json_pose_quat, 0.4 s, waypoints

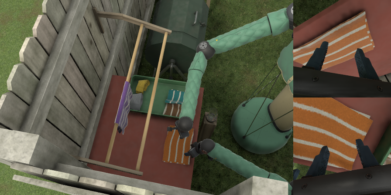R 861 134 88, 12 -8 -99, 15 -98 10, 54. L 829 264 76, 40 -17 -90, 84 46 29, 55. Base. Camera 1044 626 1820, -2 -42 -91, -97 21 -8
{"right": {"position": [0.861, 0.134, 0.088], "rotation": [0.044, 0.994, 0.077, 0.058], "gripper": 0.054}, "left": {"position": [0.829, 0.264, 0.076], "rotation": [0.221, 0.521, 0.824, 0.035], "gripper": 0.055}, "base": [0.000, 0.000, 0.000]}

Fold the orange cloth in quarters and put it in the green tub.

{"right": {"position": [0.887, 0.142, 0.081], "rotation": [0.023, 0.999, -0.034, 0.012], "gripper": 0.058}, "left": {"position": [0.826, 0.246, 0.068], "rotation": [0.202, 0.403, 0.893, 0.007], "gripper": 0.059}}
